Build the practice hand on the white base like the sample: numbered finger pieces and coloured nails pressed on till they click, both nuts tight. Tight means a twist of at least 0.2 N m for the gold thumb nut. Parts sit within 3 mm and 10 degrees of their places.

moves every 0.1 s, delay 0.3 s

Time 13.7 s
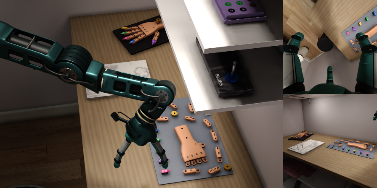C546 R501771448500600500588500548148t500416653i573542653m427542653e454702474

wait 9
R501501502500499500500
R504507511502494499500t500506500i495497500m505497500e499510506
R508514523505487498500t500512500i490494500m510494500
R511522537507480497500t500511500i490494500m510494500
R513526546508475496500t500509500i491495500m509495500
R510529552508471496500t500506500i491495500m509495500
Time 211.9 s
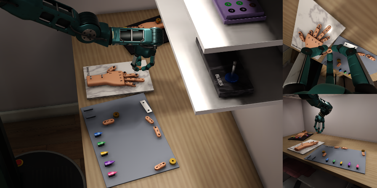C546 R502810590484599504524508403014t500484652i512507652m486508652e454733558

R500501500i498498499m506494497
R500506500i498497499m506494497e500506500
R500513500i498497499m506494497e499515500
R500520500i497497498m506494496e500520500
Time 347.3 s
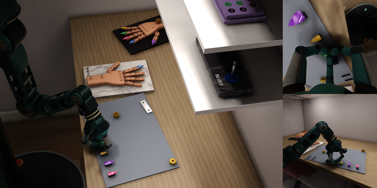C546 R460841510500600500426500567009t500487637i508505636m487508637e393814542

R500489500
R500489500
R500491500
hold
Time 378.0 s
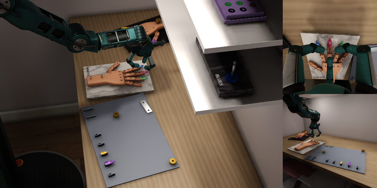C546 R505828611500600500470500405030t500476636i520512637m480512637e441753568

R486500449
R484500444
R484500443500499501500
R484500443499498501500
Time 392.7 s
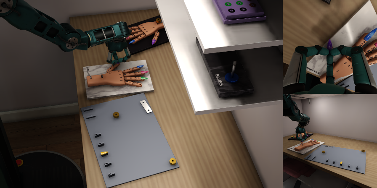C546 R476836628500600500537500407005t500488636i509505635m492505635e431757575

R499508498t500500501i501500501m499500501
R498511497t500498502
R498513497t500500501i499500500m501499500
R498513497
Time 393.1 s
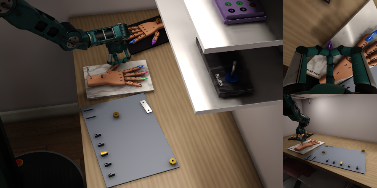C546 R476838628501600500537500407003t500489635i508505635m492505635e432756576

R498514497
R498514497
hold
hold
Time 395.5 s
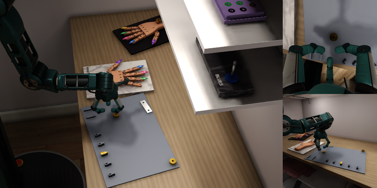C546 R468831545501600501500501400030t500477636i520512636m480512636e403775541

R497501439499508501500
R497501441499508500500
R497502450499506500500
R497504463499505500500
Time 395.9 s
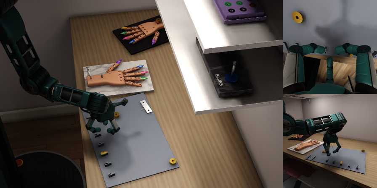C546 R466831518500600501488501401030t500477636i520512636m480512636e405774534

R498506480
R500507493
hold
R500501500
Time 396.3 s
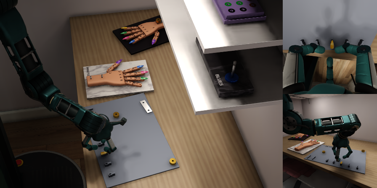C546 R464833498501600500478500402030t500477636i520512636m480512636e410772524

hold
hold
hold
R500506500500500501500
R500512500
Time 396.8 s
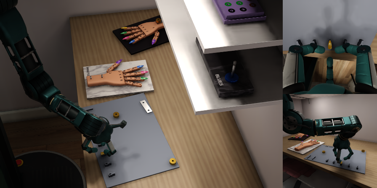C546 R464834498501600500479500402030t500477636i520512636m480512636e410771524

R500513500
R501511500
R500509500
R500507500
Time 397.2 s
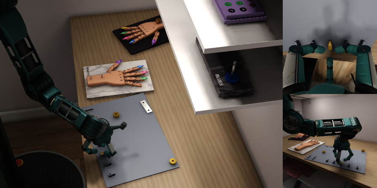C546 R464837498500600500479500402030t500477636i520512636m480512636e411771523

R500504500
hold
hold
Rt500504500i498499500m502499500
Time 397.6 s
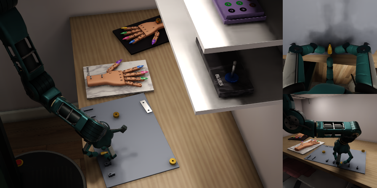C546 R464841498500600500479500402030t500477636i520512636m480512636e411771523

Rt500506500i496498500m504498500
hold
Rt500504500i496498500m504498500
Rt500503500i496498500m504498500
Rt500503500i496498500m504498500
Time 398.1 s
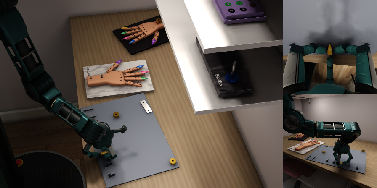C546 R464841498500600500479500402024t500481636i518510636m482510636e411771523

Rt500504500i496498500m504498500
Rt500504500i496498500m504498500
Rt500499500i496498500m504498500
Ri501500500m504498500
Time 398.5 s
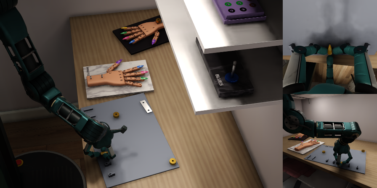C546 R464841498500600500479500402016t500485637i514508636m486508636e411771523

Rt500501499i499499499m501500500
Rt500504498i497498498m502499498
hold
hold
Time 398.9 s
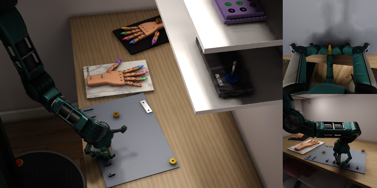C546 R464841498500600500479500402011t500485637i512507637m490506637e411771523

hold
R500497500
R500494500
R501491500
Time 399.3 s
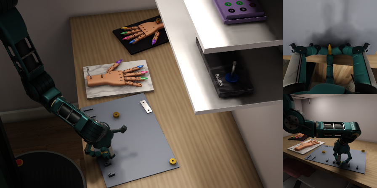C546 R464841498500600500479500402010t500486637i512507637m490506636e411771523

R500489500
R500489500
R500490500
R500493500
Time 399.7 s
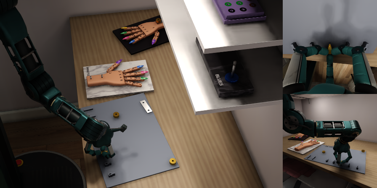C546 R464839498500600500479500402008t500487636i511507637m491505635e411771523

hold
hold
hold
R505500512500502500500
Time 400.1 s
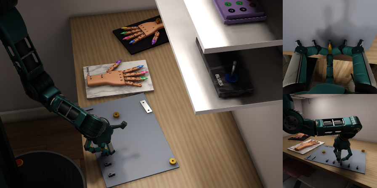C546 R464835498500600500479500402008t500487636i511507637m491505635e410771524

R510500525500504500500
R514500539501506500500
R518500548501508500500
R519500553501509500500
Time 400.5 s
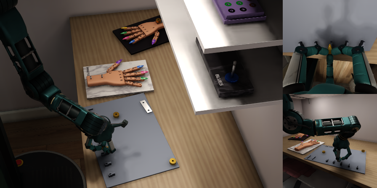C546 R466835502500600500477500403008t500487636i511507637m491505635e410772525

R520500554501509499500
R520500555501509499500
R521500555501509500500
R520500555501510500500
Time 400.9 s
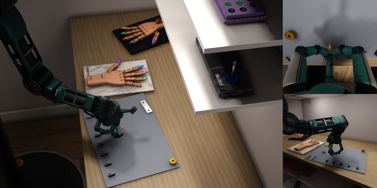C546 R474835522499600501465500406008t500487636i511507637m491505635e409773533

R521500554501510499500
R521500555501509499500
R521500555501509499500
R521500555501509500500
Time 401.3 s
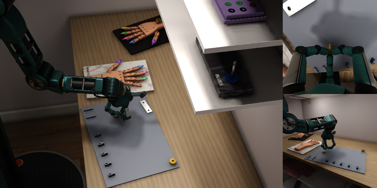C546 R484835549499600501451501413008t500487636i511507637m491505635e410774541

R521500554501509500500
R520500553501509499500
R519500550501509499500
R515501540501507499500
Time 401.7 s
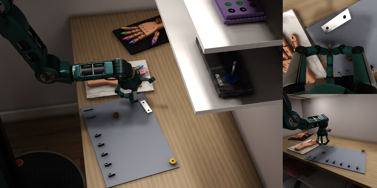C546 R492835570499600502441501419008t500487636i511507637m491505635e416772546

R511502528501505499500
R506503515
R502504504501501500500
R499504499
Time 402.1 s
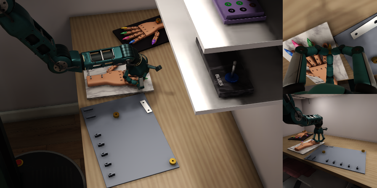C546 R500835591500600503431502428008t500487636i511507637m491505635e426766556

hold
hold
hold
hold
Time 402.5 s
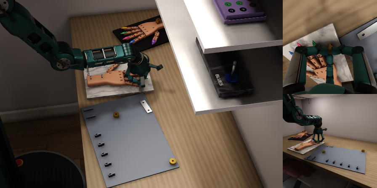C546 R501837592500600504430503428008t500487636i511507637m491505635e427766557

R500500500499500500500
R501500500498500501500
R501500500498500501500
R500499500498501501500
R500500501498501501500m502499499
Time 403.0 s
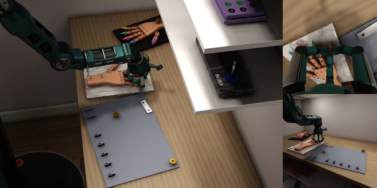C546 R501837592500600502430501428008t500487636i511507637m491505635e428765557

R500500501498500501500
R500502500
R500504500
R500504500
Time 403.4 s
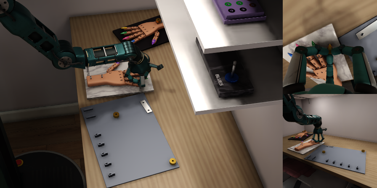C546 R501837592498600500430498429008t500487636i511507637m491505635e429765558

R500503500
hold
hold
hold
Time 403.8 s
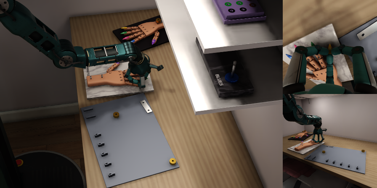C546 R501838592498600499430498429008t500487636i511507637m491505635e429764558

Rt500501500i499500499m501500499
Rt500499500i499500500m501500500
Ri501501500m499501500
Rt500498500i502501500m498501500
Rt500497500i503502500m497502500
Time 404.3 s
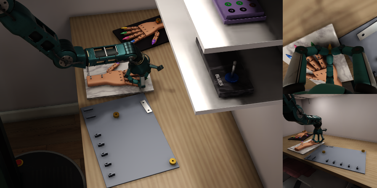C546 R501838592498600499430498429008t500487636i511507637m491505635e429764559

Rt500497500i503502500m496502501
Rt500497500m496503501
Rm496502502
Rm496502502
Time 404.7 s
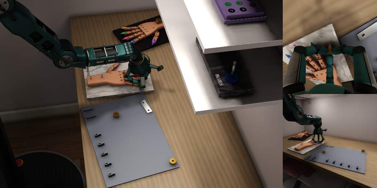C546 R501838592498600499430498429013t500484636i514508637m489506634e429764559

hold
R499500500
R498500500
R498499500
R499497500
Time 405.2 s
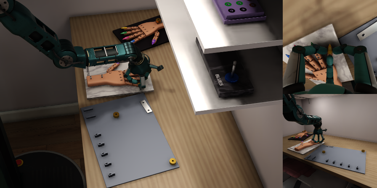C546 R501838592498600499430498429018t500482636i515509637m486508635e429764558

R500495500
R500495500
R501496500
R502498500500499500500
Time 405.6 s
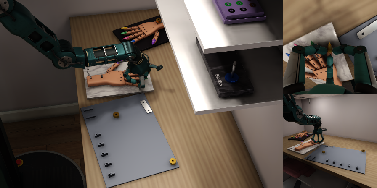C546 R500837592498600499430498429019t500482636i515509637m485509636e428765558

R503499500500499499500t500505500i496497500m504498500
R502500499501499499500
R502500499501499499500t500505500i495497500m504498500
R502500499t500499500i499499499m501500500
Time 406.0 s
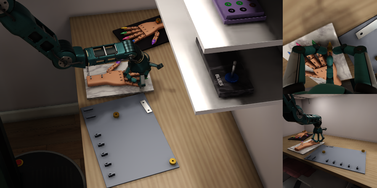C546 R501836592498600499431498428019t500482636i515509637m485509636e429765558

R502500499t500501499i497498498m503498498
Rt500502500i499499500m502499500
Rt500501499i498499499m502499499
Rt500501499i498499499m502499499
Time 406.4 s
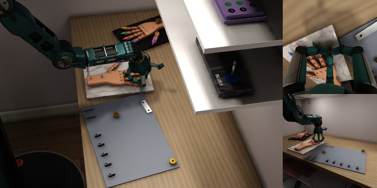C546 R502836592499600500431500427010t500486636i510506636m489507636e429765558

Rt500501501i500500501m501500501
R500502500t500501500i499499499m501499499
R499504499t500501500
R499506499t500500501i501500501m500500501
R499507499t500500501
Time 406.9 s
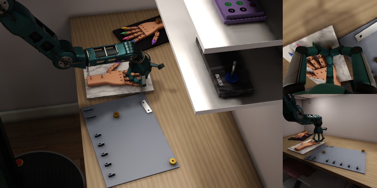C546 R502836592499600500431500427005t500489636i509505636m491505636e429764558

R499507499
R498509499
R497512499t500499502
R497514498m499501502
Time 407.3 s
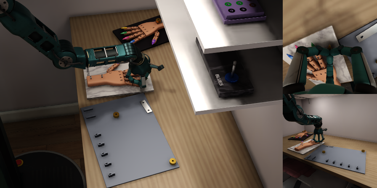C546 R502838592500600500431500427004t500490635i508505636m491505635e429764558

R497516498499499501500i502501502
R496516498t500499501i499500500m500500501
R496515498t500500501i499499500m501499501
hold
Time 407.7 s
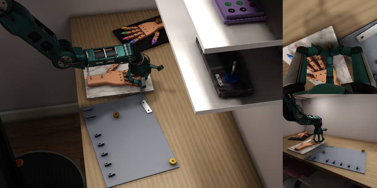C546 R502838592501600501431501427004t500490634i509505635m491505634e430764558

hold
R501499500i498499500m502499501
R500496499
R501492495500502501500t500496501i503502501m497502501
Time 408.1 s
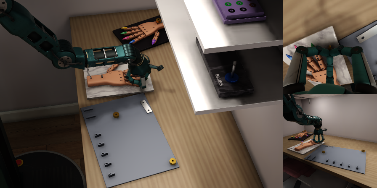C546 R502839592502600501432502427003t500490633i508505634m491505633e429764558

R501488486500505500500t500487502i512507502m488507502
R504489470500511500500t500481502i518510502m482510502
R508496457500515500500t500484502
R510501451500517500500m490506501
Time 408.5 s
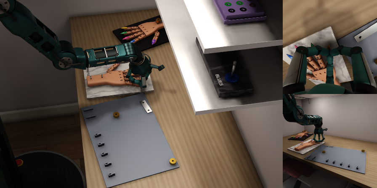C546 R502835589500600500429500429010t500485636i511506635m489506635e428766556

R510502452500517500500t500497499
R508503462500514500500i502501500m498501500
R505505474499510500500
R502506486
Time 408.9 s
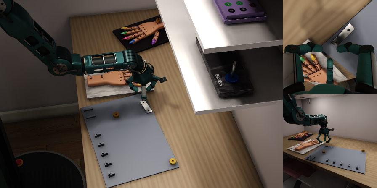C546 R506835569500600501414500448043t500470637i525515637m474515636e426767550

R501506496
R500504500500500500500
hold
hold
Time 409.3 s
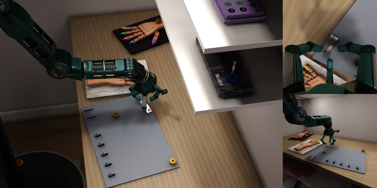C546 R507837562500600500410500456044t500470636i526515637m474515636e427767547

R500506500
R500511500500500499500
R500512500
R500512500
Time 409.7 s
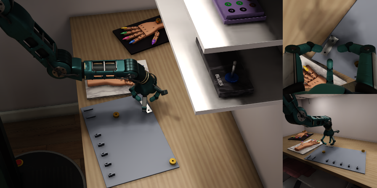C546 R507838562499600500410500456044t500470636i526515637m474515636e427767547

R501509500
R501506500
R500503500
hold
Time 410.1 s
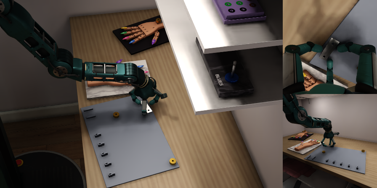C546 R507843562500600500410500456044t500470636i526515637m474515636e428766548

Rt500504500i497499500m502499500
Rt500506500i496497500m504498500
hold
Rt500504500i496497500m504498500
Rt500503500i496497500m504498500
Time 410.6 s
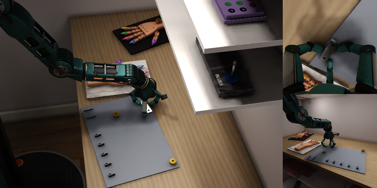C546 R507844562500600500410501456044t500470636i526515637m474515636e429766548

Rt500498500i496497500m504498500
R500501500i499500500m504497500
Rm505497500
Rt500499500m505497500
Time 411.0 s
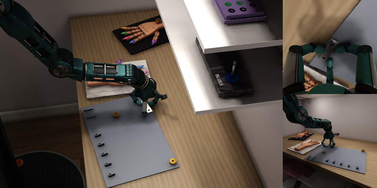C546 R507844562500600500410501456033t500476637i521512637m478513637e428766548

Rm505497500
Rm505497500
Rm505497500
Rt500504499i497498499m502499498
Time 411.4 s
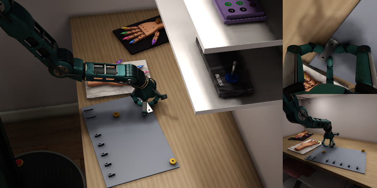C546 R507844562500600500410501456031t500473636i520512637m482510637e429766548

Rt500506498i495497497m503498497
hold
Rt500505498
Ri497498499
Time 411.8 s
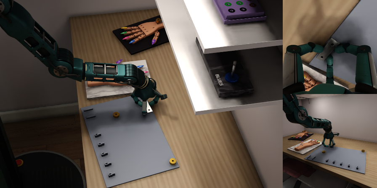C546 R507844562500600500410501456028t500473637i520511636m485508637e429766548

R499498500i498499499
R499495500
R500491500
R501489500
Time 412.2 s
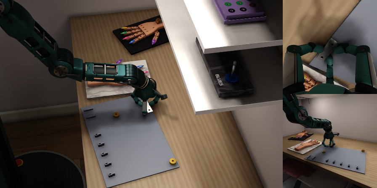C546 R507844562501600500410501456027t500473637i518511636m485508636e428766548

R501488500
R500489500
R500493500
Ri500499500m502497498
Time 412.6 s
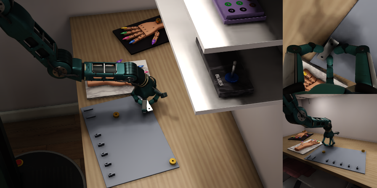C546 R507840562500600500410500456027t500473637i518510635m485508636e427767547

Ri500499500m502497498
Ri500499500m502497498
R500498500i500499500m502497498
R497489502500498500500t500505497i500499500m502497498
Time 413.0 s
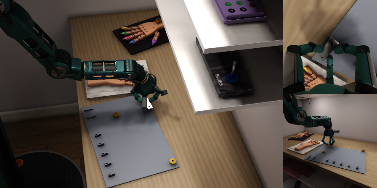C546 R507838562500600500410500456027t500473637i518510635m485508636e426767547

R492479505500494500500i500499500m502497498
R480478513500485500500i500499500m502497498
R467482521501476500500t500506497i500499500m502497498
R458489527502470500500i500499500m502496498
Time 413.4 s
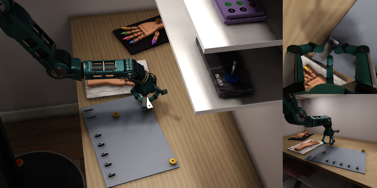C546 R506834562500600500411500454027t500473637i518510636m485508636e424768547

R454496529502467500500i500499500m501496498
R453500529502466500500i501499500m501496498
R454501530502466500500i501499500m501496498
R454501530503466500500i501499500m501496498
